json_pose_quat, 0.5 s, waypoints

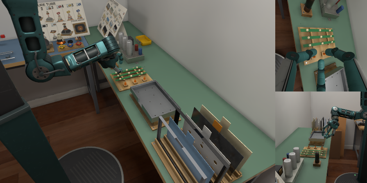R 397 31 132, 65 19 -74, 50 -84 22, 26, tips 0 -21 152, 18 11 152, -18 11 152. Base. Camera -116 -620 643, 54 54 -64, 70 -71 -1
{"arm": {"position": [0.397, 0.031, 0.132], "rotation": [0.008, 0.888, 0.283, 0.361], "gripper": 0.026, "thumb": [0.000, -0.021, 0.152], "index": [0.018, 0.011, 0.152], "middle": [-0.018, 0.011, 0.152]}, "base": [0.000, 0.000, 0.000]}

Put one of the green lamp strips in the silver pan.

{"arm": {"position": [0.398, 0.031, 0.108], "index": [0.019, 0.011, 0.152], "middle": [-0.019, 0.011, 0.152]}}
